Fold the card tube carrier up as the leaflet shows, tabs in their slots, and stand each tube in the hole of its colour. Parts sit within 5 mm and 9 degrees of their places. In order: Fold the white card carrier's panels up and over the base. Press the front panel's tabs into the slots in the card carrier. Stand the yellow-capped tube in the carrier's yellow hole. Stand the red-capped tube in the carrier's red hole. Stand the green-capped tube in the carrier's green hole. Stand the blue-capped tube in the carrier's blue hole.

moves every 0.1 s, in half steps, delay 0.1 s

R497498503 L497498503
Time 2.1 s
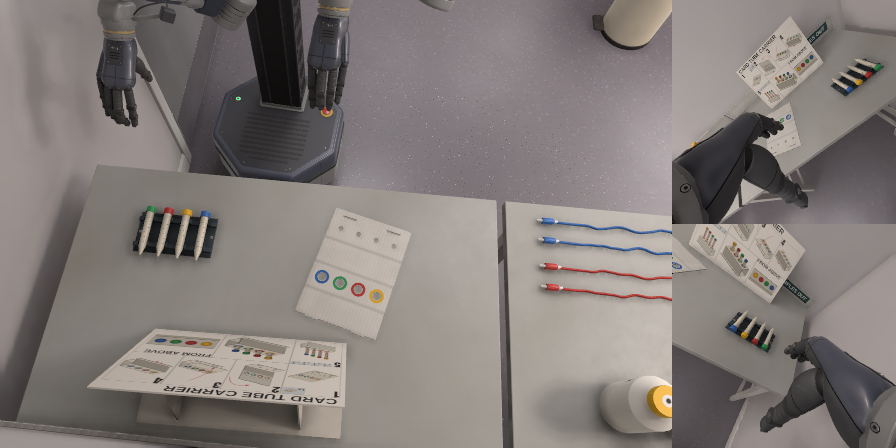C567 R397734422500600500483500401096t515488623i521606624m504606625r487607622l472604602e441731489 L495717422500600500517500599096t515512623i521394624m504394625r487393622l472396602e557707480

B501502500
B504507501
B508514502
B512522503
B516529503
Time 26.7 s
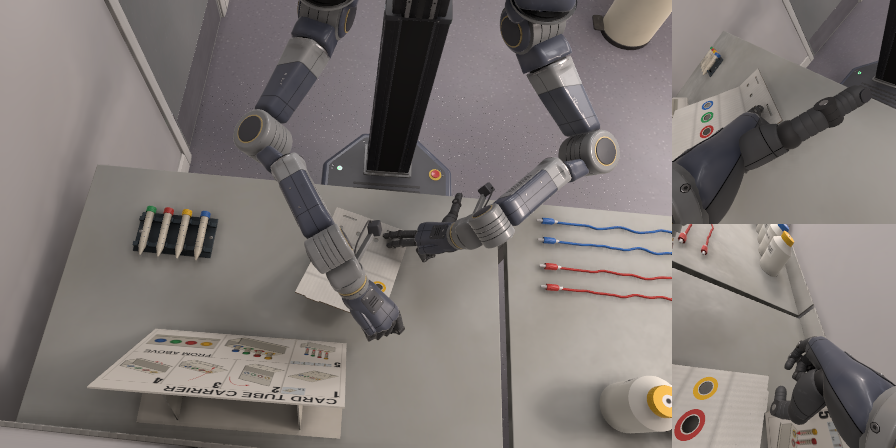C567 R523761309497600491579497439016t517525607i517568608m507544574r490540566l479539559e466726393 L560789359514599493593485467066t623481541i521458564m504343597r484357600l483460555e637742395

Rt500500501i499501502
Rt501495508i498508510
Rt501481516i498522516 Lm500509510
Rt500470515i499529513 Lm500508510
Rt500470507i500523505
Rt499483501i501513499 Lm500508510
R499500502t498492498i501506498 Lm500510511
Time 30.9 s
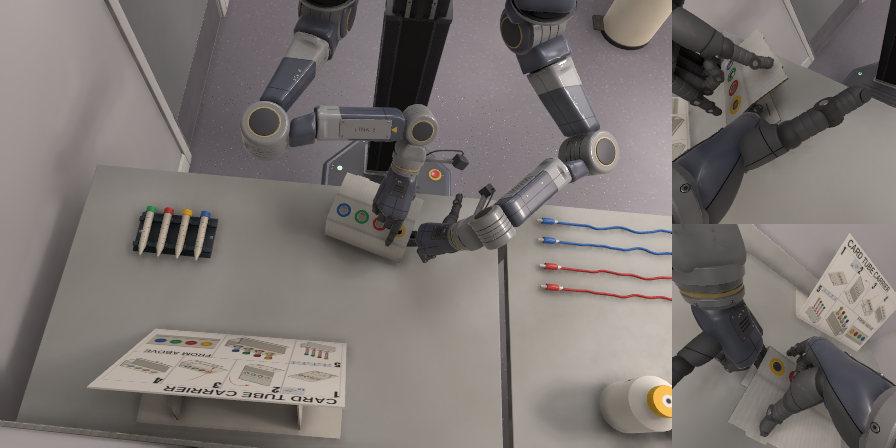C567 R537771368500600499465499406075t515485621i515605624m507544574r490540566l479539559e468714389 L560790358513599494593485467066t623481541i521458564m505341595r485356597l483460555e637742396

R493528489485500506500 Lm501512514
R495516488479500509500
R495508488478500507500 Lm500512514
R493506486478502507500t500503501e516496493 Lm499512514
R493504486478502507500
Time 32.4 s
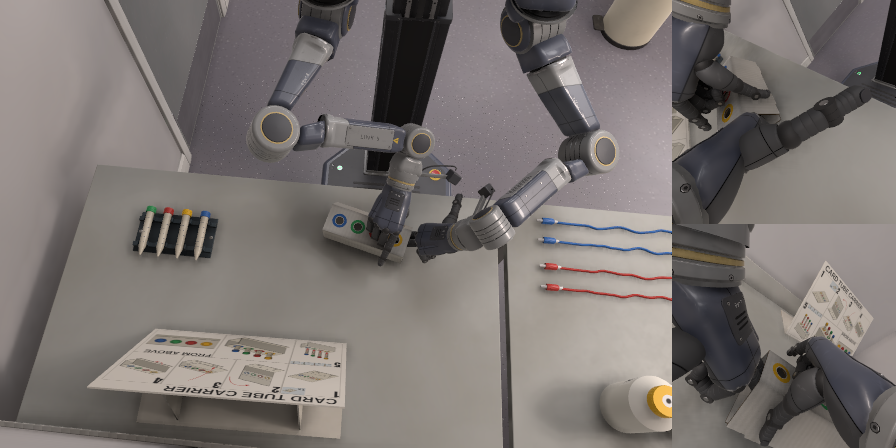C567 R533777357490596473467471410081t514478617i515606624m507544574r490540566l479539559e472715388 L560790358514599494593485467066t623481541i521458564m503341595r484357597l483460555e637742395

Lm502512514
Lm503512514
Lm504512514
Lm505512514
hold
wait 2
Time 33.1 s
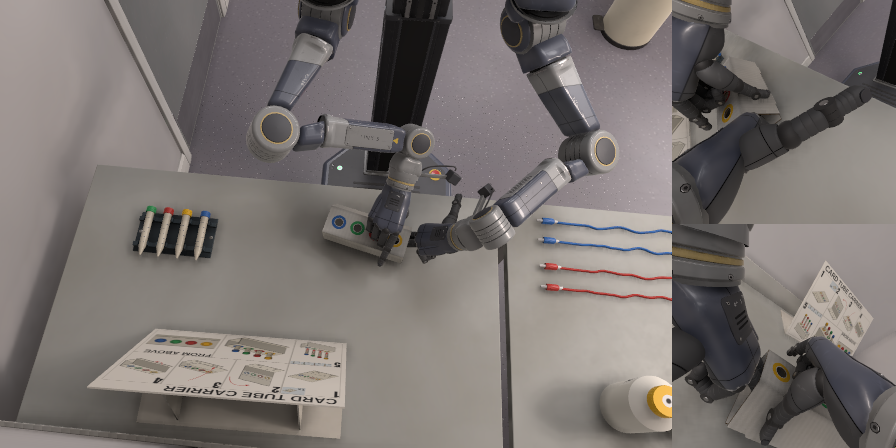C567 R533777357490596473467471410081t513479617i515606624m507544574r490540566l479539559e472715388 L560790358514599494594485468066t623481541i521458564m505341595r485357597l483460555e637742395

hold
hold
hold
hold
Rt502505503 Lm503512514
hold
hold
hold
Lm502512514
Rt503505503
hold
hold
hold
Lm503512514
hold
hold
Lm504512514
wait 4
Rt502506502
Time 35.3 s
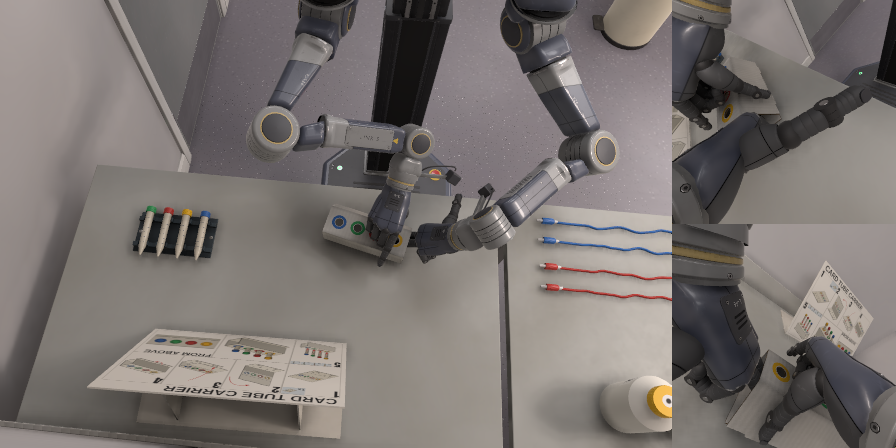C567 R533777357490596473467471410081t514478618i515606624m507544574r490540566l479539559e472715388 L560790358514599494594485468066t623481541i521458564m504341595r485357597l483460555e637742395

hold
hold
Lm503512514r499505504
hold
hold
hold
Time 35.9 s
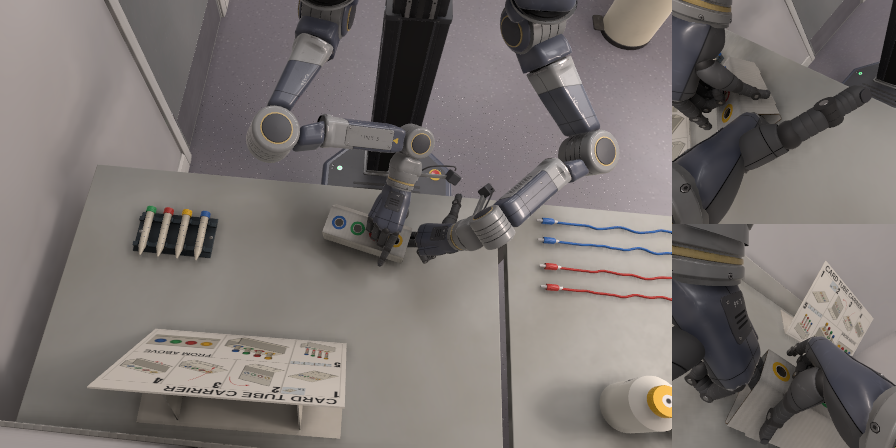C567 R533777357490596473467471410080t514479617i515606624m507544574r490540566l479539559e472715388 L560790358514599494594485468066t623481541i521458564m505341595r484357597l483460555e637742395

Rt505488496i506501500 Lm502512514
Rt509488496i507496502
Rt509498500
Rt505515508
Rt502532512
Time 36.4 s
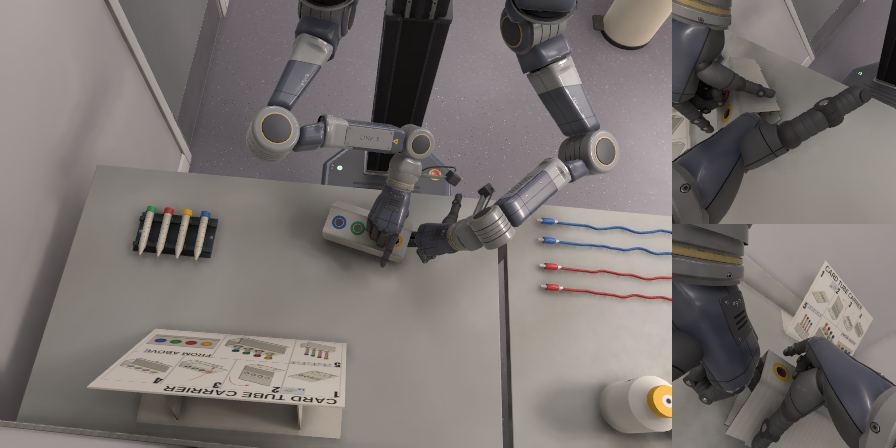C567 R532777357490596473467471410089t520469614i522602625m507544574r490540566l479539559e472715388 L560790358514599494594485468066t623481541i521458564m504341595r484357597l483460555e637742395

Rt501531512 Lm503512514
hold
Rt501518505 Lm503512514
hold
Rm500500501 Lr499505504
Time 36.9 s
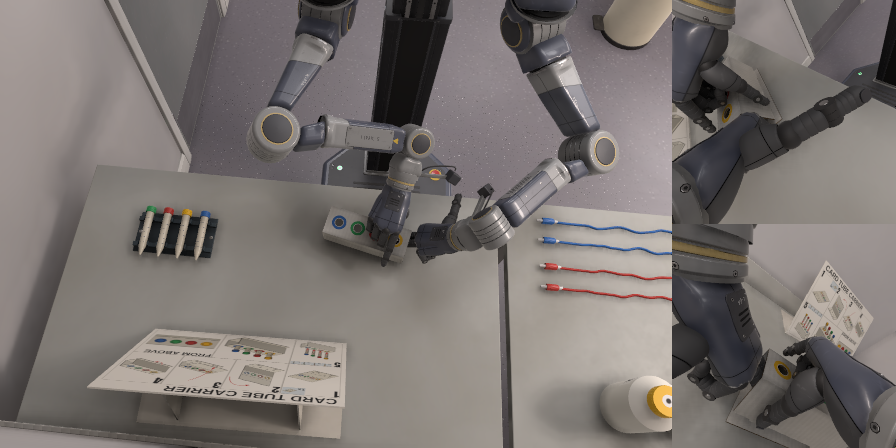C567 R533777357490596473467471410068t521489624i522602626m507544574r490540566l479539559e472715388 L560789358514599494593485468066t623481541i521458564m505342596r485358598l483460555e637742395

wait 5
Lm502512514
hold
hold
Rt492505500i500504498
Rt490504500i500499500
Rt491508500i500501500
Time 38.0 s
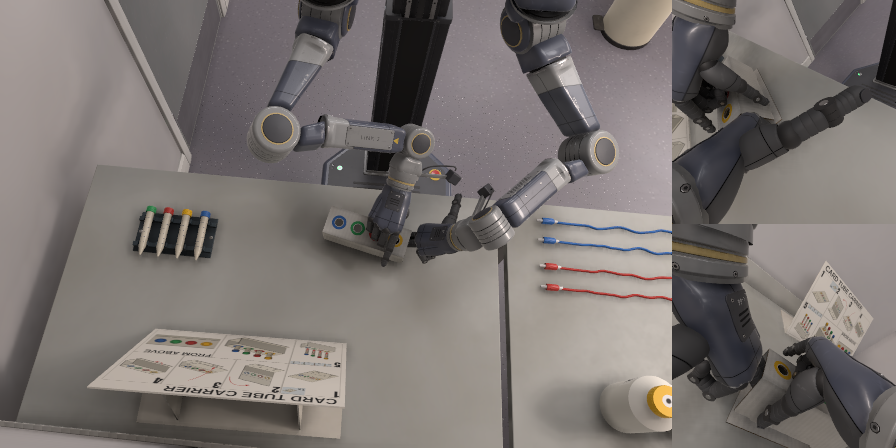C567 R533777357490596472467471410069t519489623i522602626m507544574r490540566l479539559e472715388 L560789358514599495593485468066t623481541i521458564m504342596r485358598l483460555e637742395

Rt493513500 Lm502512514r500504504
Rt494515502
Rt497514503 Lr500505504
Rt501513504i500501500
Rt503512504
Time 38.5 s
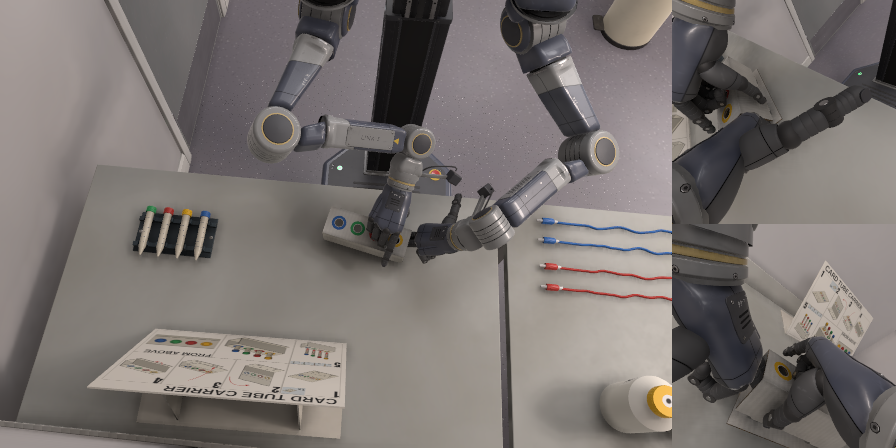C567 R533777357490596473467471410065t513493624i522601626m507544575r490540566l479539559e472715388 L560789358514599494593485468066t623481541i521458564m504342595r485359598l483460555e637742395

Rt504513503 Lm502512514
Rt504511502i500498500
Rt503510502 Lm503512514
Rt502507501i499496500
Rt502505501i500494501
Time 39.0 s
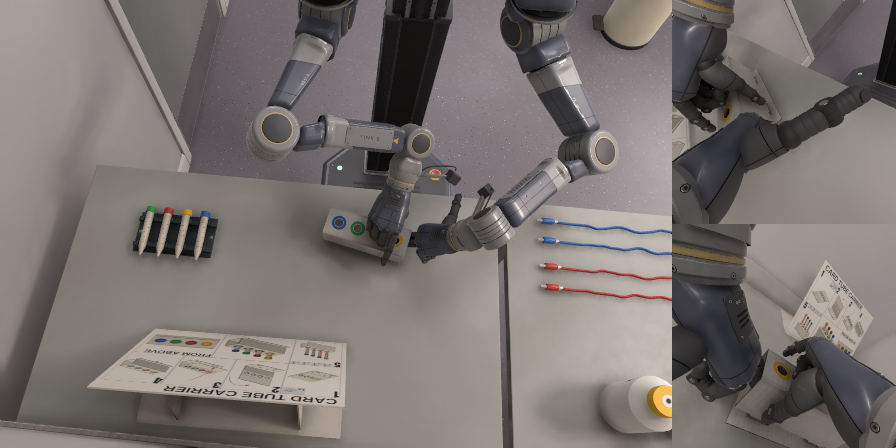C567 R533777357490596473467471410062t516494625i522600626m507544575r490540566l479539559e472715388 L560789358514599494594485468066t623481541i521458564m504341595r485359598l483460555e637742395

Rt502504501i500493501
Rt501504501i500493501
Rt500504501i500495500 Lm503512514
Rt500506501i500496500
Rt499507501i499496499 Lm504512514
Rt499509501i499496499
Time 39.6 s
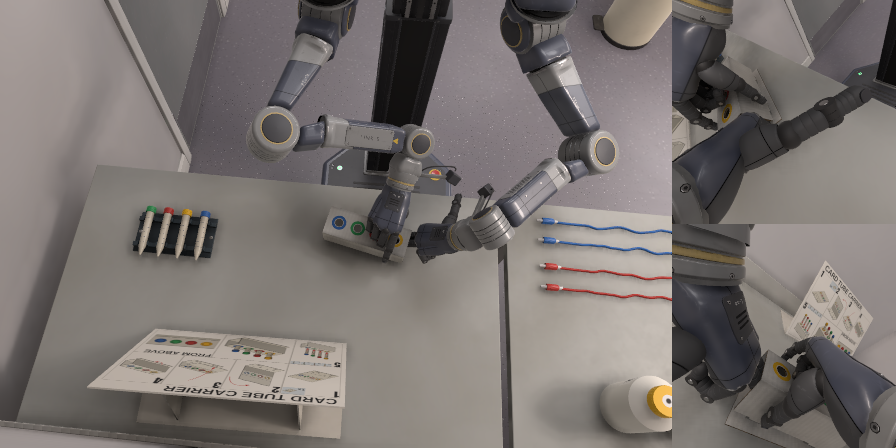C567 R533777357490596473467471410060t515491624i521589627m507544575r490540566l479539559e472715388 L560789358514599494594485468066t623481541i521458564m504341595r485359598l483460555e637742395

Rt499510502i500496499
R500498500494500500500t499511503i500497500
R500498503490500502500t499513503i500498500
R500500506489502504500t499513503e514498493 Lm503512514
R500502506489502504500t499511502 L503512505
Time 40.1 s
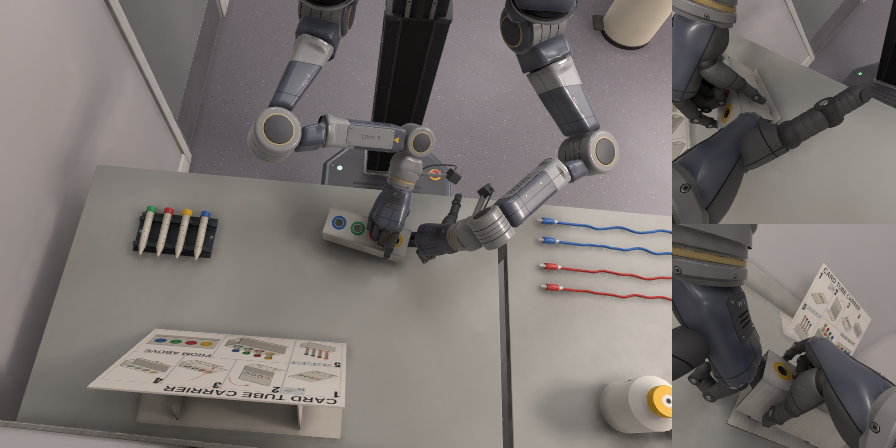C567 R533777358490595470467468411055t514494625i521584626m507544575r490540566l479539559e473716388 L560789358514599494594485468066t623481541i521458564m504341595r485359598l483460555e637742395

R500502506488500505500t498507501i500496499 L503516505500504494500m503512514
R499500507488500505500t498502500i501495499 L505524504502504501500
R499500507488500505500t497498499i501493499 L505528504502502504500m504512514
R501498508489500504500t495495497i500492499 L503528505502502504500e499510507
R500498506492500501500t494497498 L503524505501502498500m505512513
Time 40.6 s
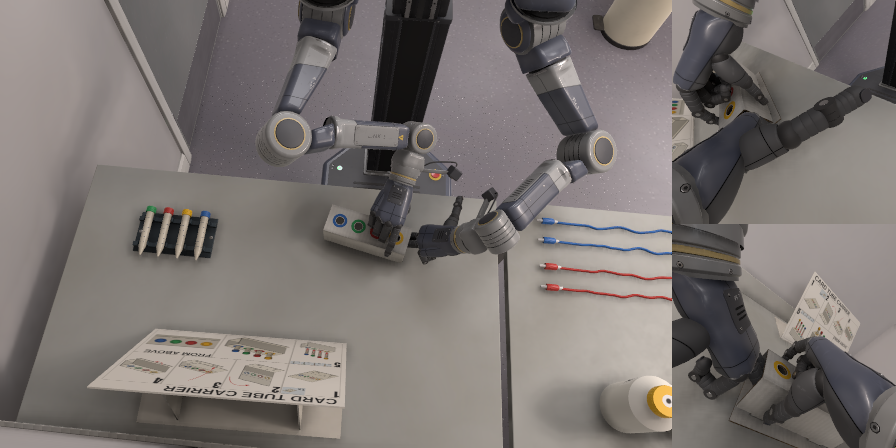C567 R533777359486591461468459415054t513494625i522583625m507544575r490540566l479539559e477717387 L560792358506600496594493467066t623481541i521458564m504342597r485359598l483460555e638745398

L503518503m505512513
Lr500505504
hold
Lm504512513
Lm503512513
R499500502499500502500
R498500499
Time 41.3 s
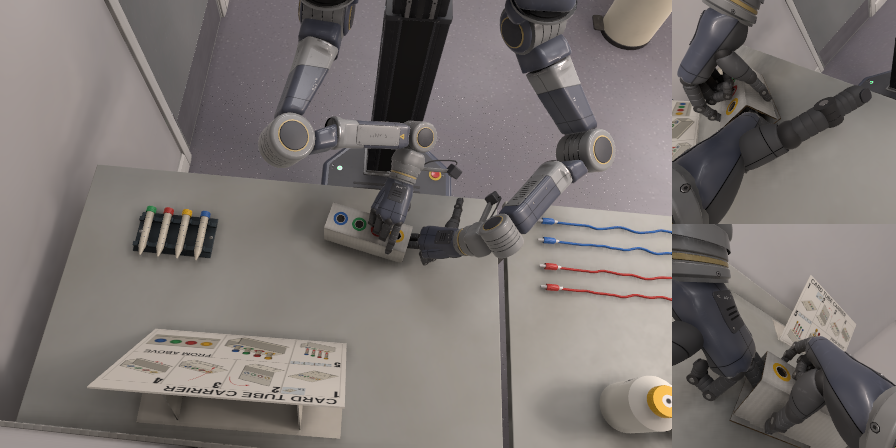C567 R533777359486590458468456416059t509488622i522580625m507544575r490540566l479539559e478717387 L559793358501600497595499468065t623481541i521458564m505343597r485360598l483460555e638747400

L505514504m502512513
R497504500
R497510500
R497512500
R500514500t499508502i499504501 Lm504512513
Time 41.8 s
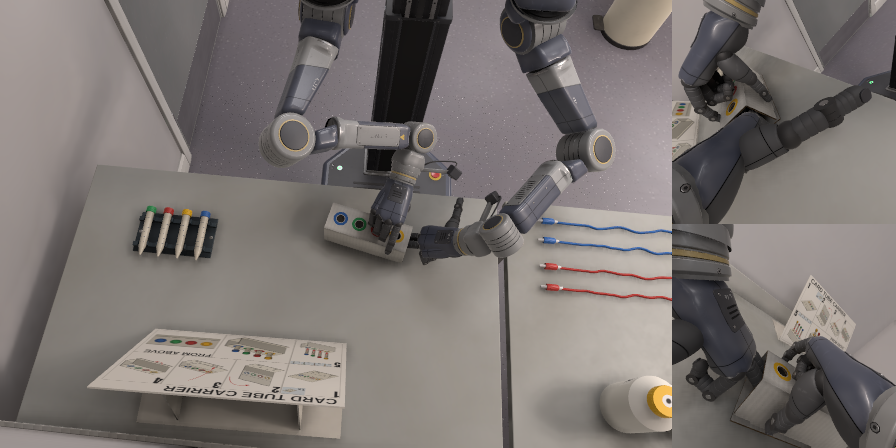C567 R533777359486590458468456416059t508487622i522580624m507544575r490540566l479539559e478718387 L559793359501600497595498467065t623481541i521458564m504343598r484360598l483460555e638747400

R500514500t501514504
Rt501514504i499504501 Lm505512513
R498514499
Rt501516504i501500500 Lm506512513
Rt502519504
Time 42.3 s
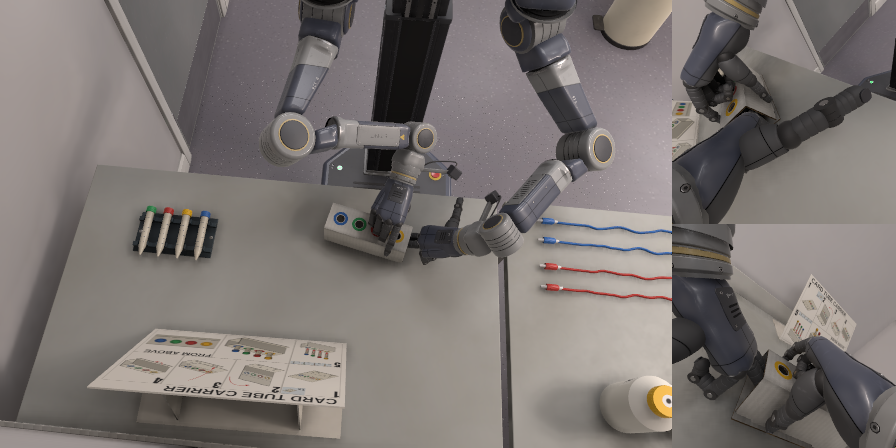C567 R533778359486590459468456416061t508489623i520584626m506545574r490540566l479539559e478718387 L559793359501600497595498468065t623481541i521458564m504343598r484360598l483460555e638747400

R497514495 Lm506512513
R495514493 Lm506512513
hold
R495512493 Lm507512513
hold
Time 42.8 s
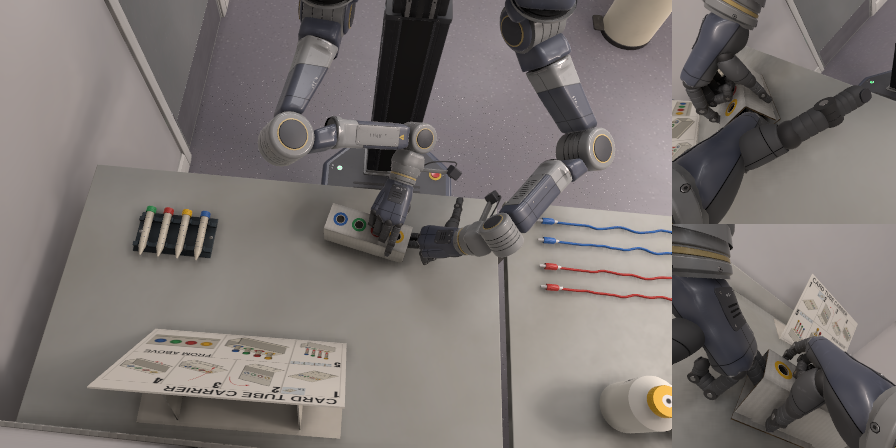C567 R533778359486590459468457416059t508490623i522584626m506546574r490540566l479539559e478718387 L559793359501600497595498468065t623481541i521458564m504343598r484360598l483460555e638747400

Lm506512513
hold
Rt509505502i500499500 Lm505512513
Rt511512502 Lm504512513
Rt513512502
Lm503512513
R498512499t510512502
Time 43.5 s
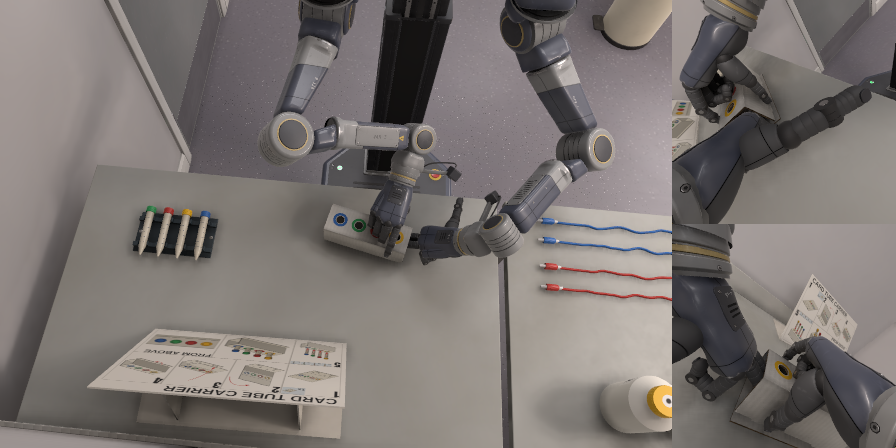C567 R533778359485590459468456416059t511490623i521583626m506545573r490540566l479539559e478718387 L559793359501600497595498468065t623481541i521458564m505343597r485360598l483460555e638747400

Rt507512501
Rt506511501
hold
Rt499508500
Rt498510500
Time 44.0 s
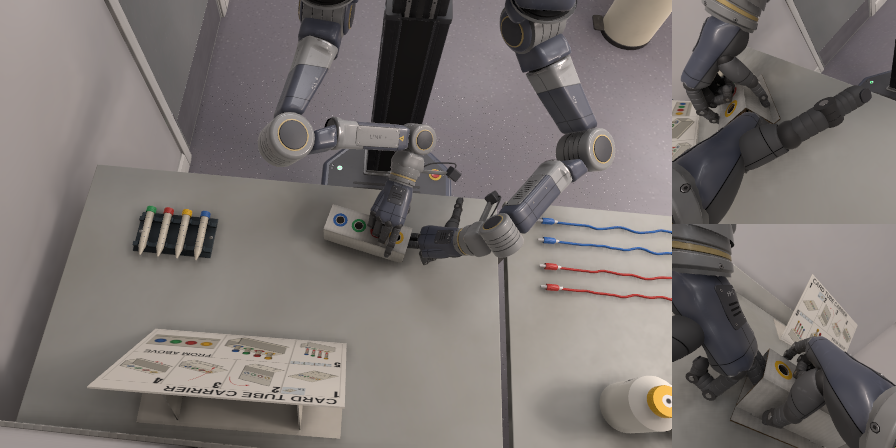C567 R533778359485590459469456416054t515495623i521583626m506546574r490540566l479539559e478718387 L559793359501600497595498468065t623481541i521458564m504343598r484360598l483460555e638747400

Rt497512499
hold
Ri499500500 Lm504512513
Rt499508500m500499500 Lm505512513
R498510499t500503500m500499501 L507510504501502490500
R499512502t500499500i501500500m500500501 L510506503502500494500
R499512502500500500500t500498500i501502500 L516500503503498497500m505512513
Rt500497500i501504500 L523494501501498498500m504513513
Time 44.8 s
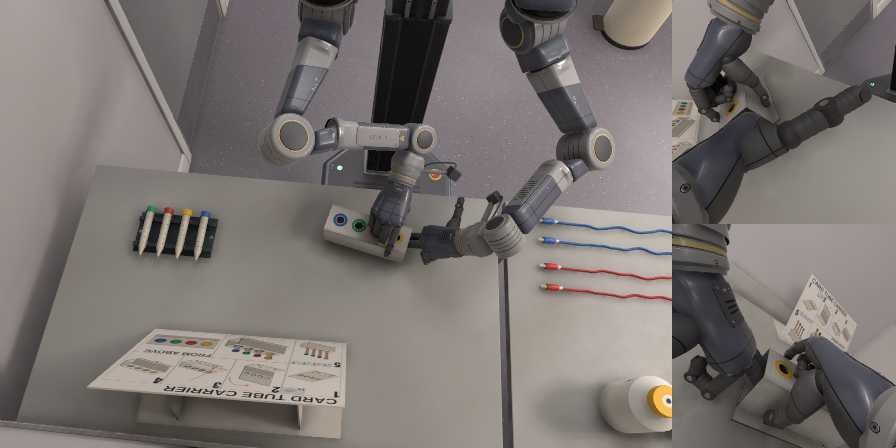C567 R533779359486590458468456416055t514495623i521584626m506547573r490540566l479539559e478719387 L560793359499600499595500469065t623481541i521458564m506345600r484362600l483460555e639747400

Rt500496500i501505500m500499501 L534486494m501512512
R500508503t500492499i498515500m500498501 L547482488m497509509
R500494506t501494499i496518498m500498501 L562478482m495503503
R502476510503500500500t501497500i495513498m500497501e500484497 L571474479m493495495e529474503
R504454514508500496500t501500500i496506498m500496502e491470498 L573468478501500496500m497491490
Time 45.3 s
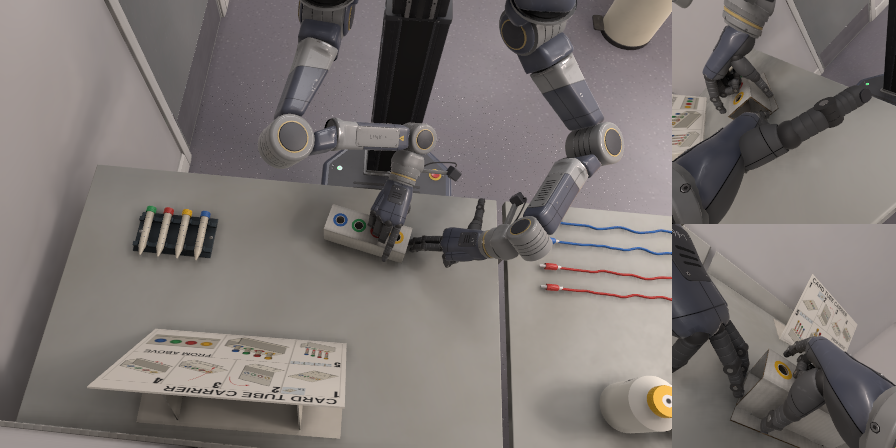C567 R533778359485590459468457416072t515487622i519602625m506546573r490540566l479539559e478718387 L573788356500600499595500469060t623481541i521458564m504355610r484364602l483460555e644746403

R504438517516500493500m500498501e477466502 L576464478500500494500m501493493
R501436514522500493500t500502501e469466505 L575462477498500493500m503497497
R501444508525500492500i499500500 L571464479496500492500
R500454506523500491500 L555472484498500493500
R500466506519500493500e482476506 L539482488500500494500
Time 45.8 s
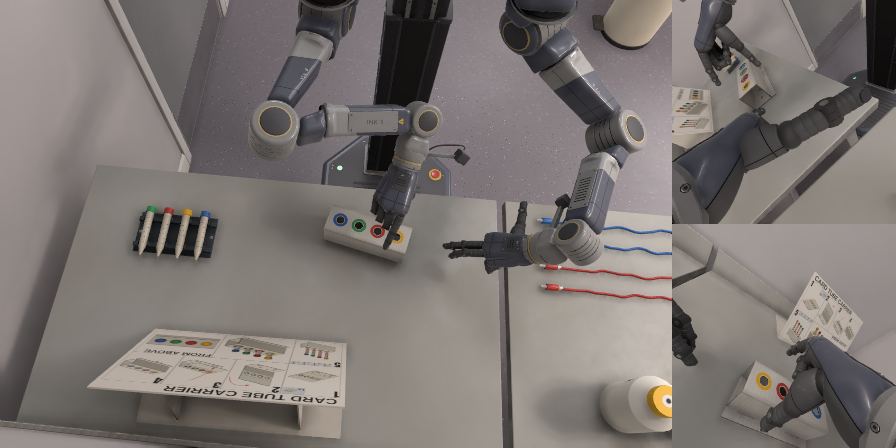C567 R535763363491597476466475409071t515488623i516606623m506543574r490540566l479539559e473710388 L593779349505600498595495470064t623481541i521458564m504347602r484364602l483460555e651737404

R499480504e489472501 L520488496
hold
L499498502
R499500502500500500500
hold
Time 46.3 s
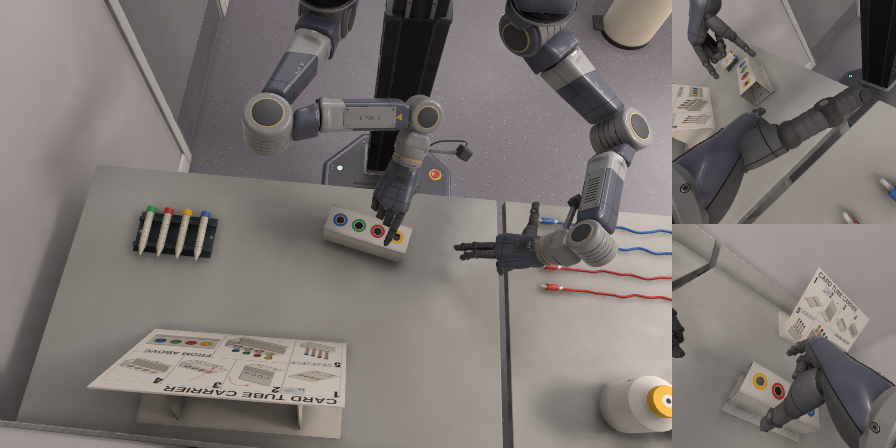C567 R535759363493598483466481408071t515488623i515605624m506543574r490540566l479539559e470706388 L597777348507600498595493469064t623481541i521458564m504347602r484364602l483460555e653735404

hold
hold
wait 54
R483494501504494498500t500507501i500493502
R466490500508486499500t500516501i500482502
R446486499513478498500t500515501
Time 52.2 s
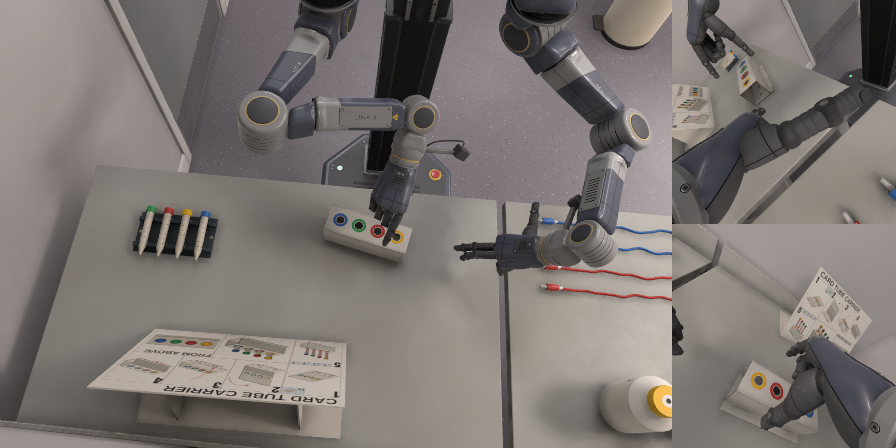C567 R534759363494599484467483407068t515490624i515604624m506543574r490540566l479539559e468706389 L597777348507600498595493469064t623481541i521458564m504347602r484364602l483460555e652735404

R433484498515472497500t500512500i500489500e400482565
R429482497518470497500t500512500i500490500e397482578
R429480497520470498500t500513500i500489500e405486584
R429480497518470497500t500512500i500489500e422496586
R429480497518468497500t500510500i500488500e432500586
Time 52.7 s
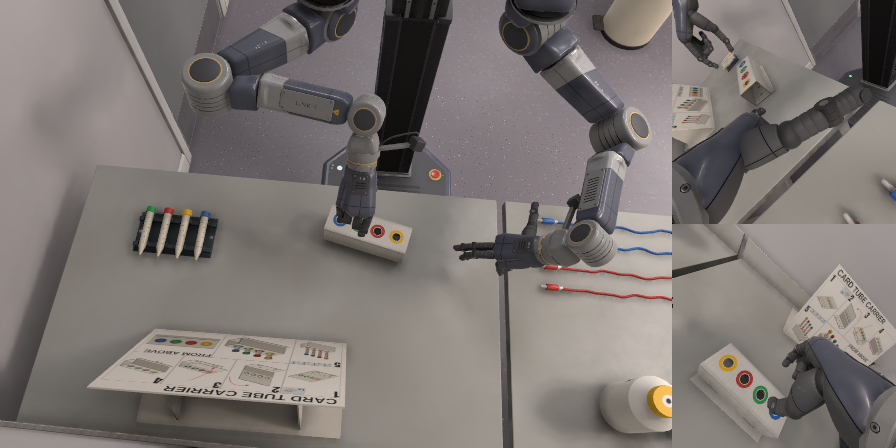C567 R515754362498600500494500400031t515515625i515578626m506543574r490540566l479539559e443701407 L597777348507600498595493469064t623481541i521458564m504347602r484364602l483460555e652735404

R429482497518468497500t500509500i500494500e451500576
R430482496518468497500t500502500i500495500e461504564
R430480496518468497500t500503500
R429482497517468499500t500504499i500493499
R426488503514466502500t500502500i499499500
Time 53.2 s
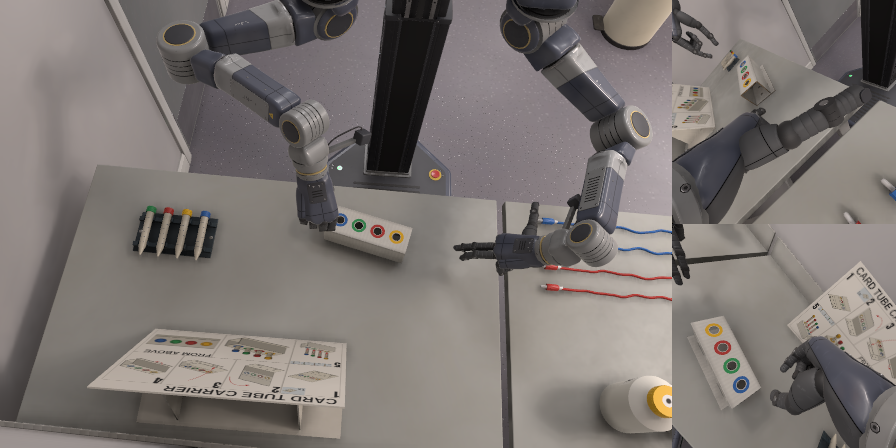C567 R495749361499599517524517404017t515524625i515569626m506543574r490540566l479539559e429702427 L597777348507600498595493469064t623481541i521458564m504347602r484364602l483460555e652734404

R425488505509464502500
R424492509503464503500i500502500
R423498513499464504500
R426504516492464506500e487516546
R431506520486466507500
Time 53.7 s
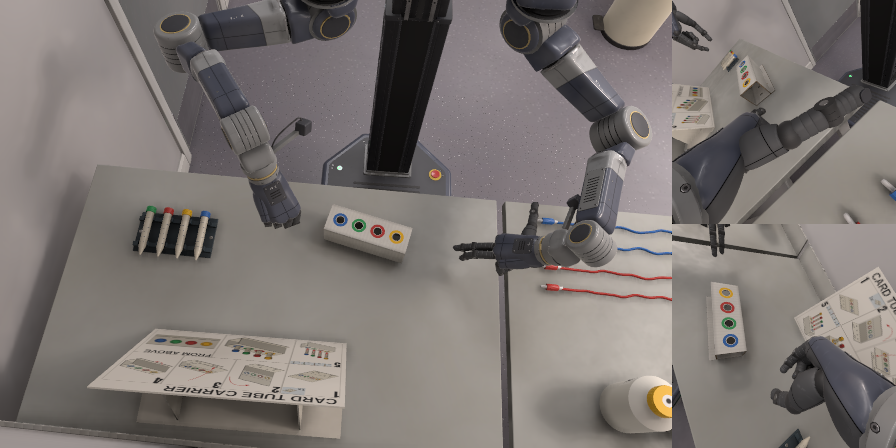C567 R474747363490598519553521418015t515525625i515568625m506543574r490540566l479539559e425707438 L597777348507600498595493469064t623481541i521458564m504347602r484364602l483460555e652734404

R437508522482468509500
R441512523479470509500
R444516526478472507500
R445516524476474506500e503540565
R445516524475474508500e507540566
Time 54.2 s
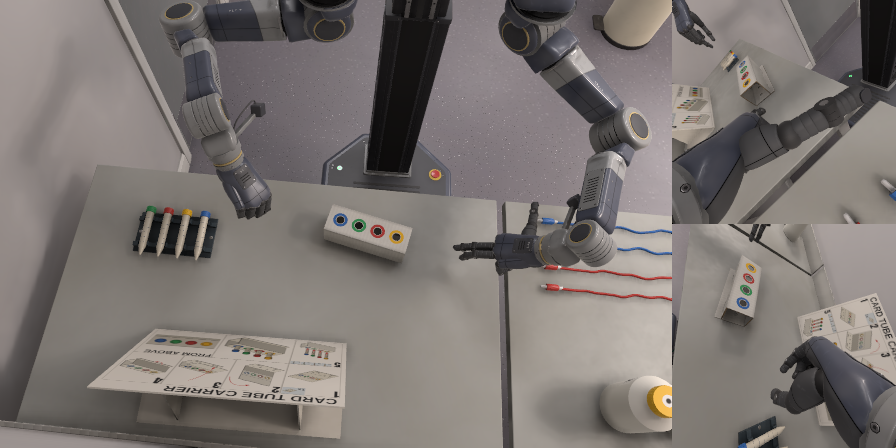C567 R457751368481598497573512433015t515525625i515568625m506543574r490540566l479539559e423716454 L597777348507600498595493469064t623481541i521458564m504347602r484364602l483460555e652735404

R447518526475474508500e512542560
R447518526475474508500
R447516526474474506500
R447516526475474505500
R445518524476474506500
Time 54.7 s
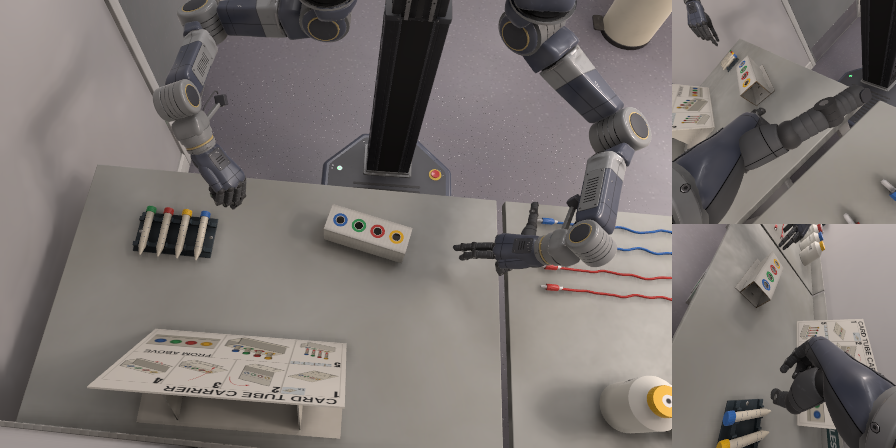C567 R442755373480593468587502451015t515525625i515568625m506543574r490540566l479539559e427728471 L597777348507600498595493469064t623481541i521458564m504347602r484364602l483460555e652735404

R445520524475474508500e521532528
R445522524475474508500
R442526525475472508500
R442532522475474508500
R443544520478476507500
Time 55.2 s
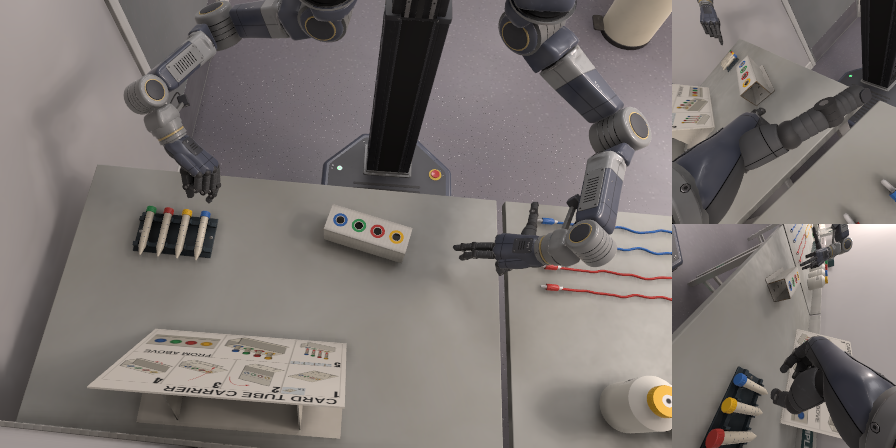C567 R426762379486581443596498474015t515525625i515568625m506543574r490540566l479539559e433739479 L597777348507600498595493469064t623481541i521458564m504347602r484364602l483460555e652735404

R448554518479476506500
R458552512482482506500e505514488
R472544508489488504500
R488524505495494503500
R499506502
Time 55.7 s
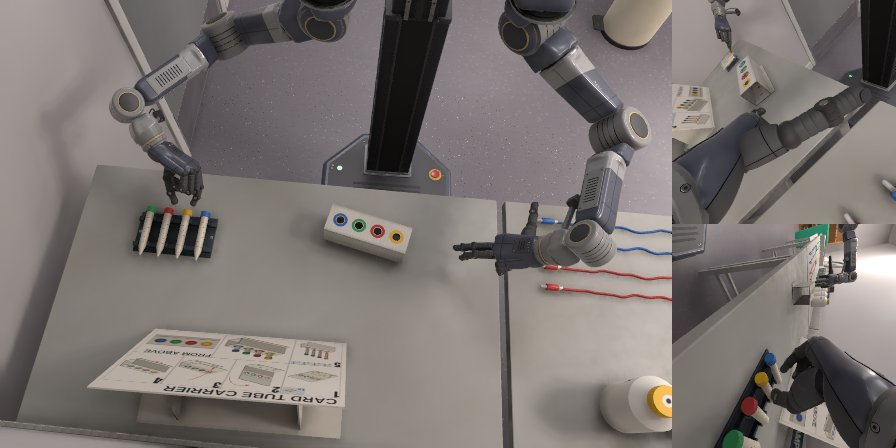C567 R415774381494571429600499490015t515525625i515568625m506543574r490540566l479539559e436745477 L597777348507600498595493469064t623481541i521458564m504347602r484364602l483460555e652735404

R502498501
hold
hold
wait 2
R502496501
hold
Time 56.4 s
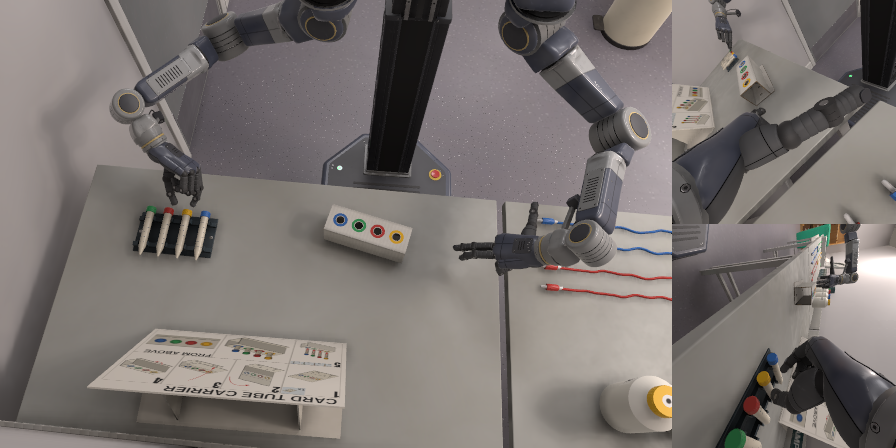C567 R415775381493570429600500490015t515525625i515568625m506543574r490540566l479539559e437745477 L597777348507600498595493469064t623481541i521458564m504347602r484364602l483460555e652735404

hold
hold
R501518493
R502536486502500501500
R502540488
R501534496
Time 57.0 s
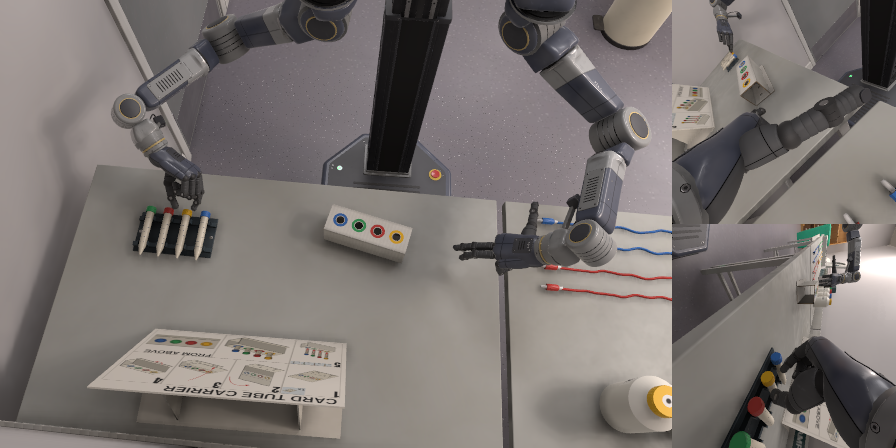C567 R415778379493571430600500490015t515525625i515568625m506543574r490540566l479539559e437747475 L597777348507600498595493469064t623481541i521458564m504347602r484364602l483460555e652735404

R500520500
R502506501500500500500
hold
hold
Rt500505500i500496500
Rt500506500i500495500
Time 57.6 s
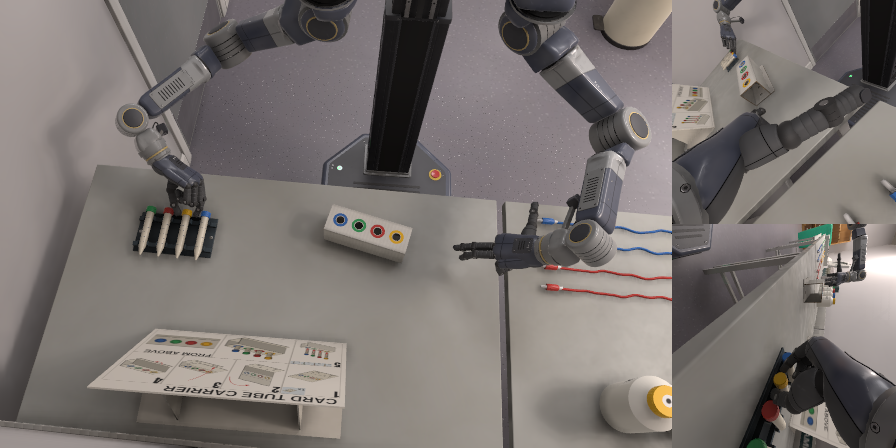C567 R415783379493571430600500490015t515525625i515568625m506543574r490540566l479539559e438748474 L597777348507600498595493469064t623481541i521458564m504347602r484364602l483460555e652735404

Rt500506500i500495500
Rt500505500i500495500
Rt500504499i500496499
Rt501509497i501491497m500500498r500500498l500500499
Rt501514495i502486495m500500497r500500497l500500497
